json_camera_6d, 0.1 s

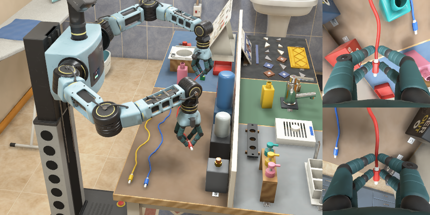R 100 122 1661, 0 85 53, 97 -13 21, 2, tips 18 -9 128, 19 10 129, -19 13 130, -19 -12 130. L 193 -168 2127, 1 85 52, -83 -29 48, 3, tips 19 10 130, 19 -10 130, -19 -14 131, -19 12 130. Base. Camera 1136, 0 -85 -53
{"right": {"position": [0.100, 0.122, 1.661], "rotation": [-0.249, -0.509, 0.824, 0.968, -0.134, 0.210], "gripper": 0.002, "thumb": [0.018, -0.009, 0.128], "index": [0.019, 0.010, 0.129], "middle": [-0.019, 0.013, 0.130], "ring": [-0.019, -0.012, 0.130]}, "left": {"position": [0.193, -0.168, 2.127], "rotation": [-0.556, 0.437, -0.707, -0.831, -0.287, 0.477], "gripper": 0.003, "thumb": [0.019, 0.010, 0.130], "index": [0.019, -0.010, 0.130], "middle": [-0.019, -0.014, 0.131], "ring": [-0.019, 0.012, 0.130]}, "base": [0.000, 0.000, 0.000]}

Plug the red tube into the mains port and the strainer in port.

{"right": {"position": [0.097, 0.087, 1.684], "rotation": [-0.460, -0.468, 0.755, 0.888, -0.242, 0.391], "gripper": 0.000, "thumb": [0.018, 0.024, 0.102], "index": [0.019, -0.036, 0.082], "middle": [-0.019, -0.036, 0.079], "ring": [-0.019, 0.036, 0.079]}, "left": {"position": [0.185, -0.184, 2.119], "rotation": [-0.729, 0.359, -0.583, -0.684, -0.381, 0.622], "gripper": 0.000, "thumb": [0.019, -0.008, 0.120], "index": [0.019, 0.018, 0.113], "middle": [-0.019, 0.016, 0.114], "ring": [-0.019, -0.016, 0.114]}, "base": [0.000, 0.000, 0.000]}
